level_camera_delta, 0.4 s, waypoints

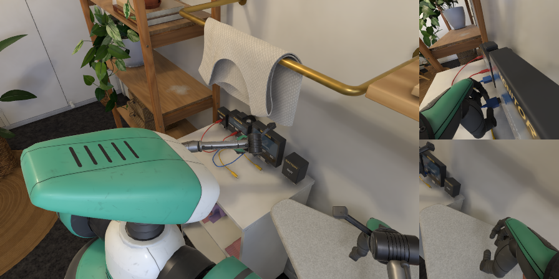R 356 665 360, -11 99 10, 67 0 74, 15, tips 17 25 106, 17 68 108, 7 43 74, -10 40 66, -21 39 59. L 158 831 891, 32 91 26, 61 1 -79, 7, tips 17 -32 107, 18 -63 109, 7 -45 63, -11 -43 56, -22 -42 51. Base. Camera 868, -1 65 76, 100 2 0

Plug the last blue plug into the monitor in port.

R501501500500500500499t500500500i499500500m500500499r500500500l501500500 L510500502500501500493t506470480i507531475m500500500r500500500l500500500 B500500500
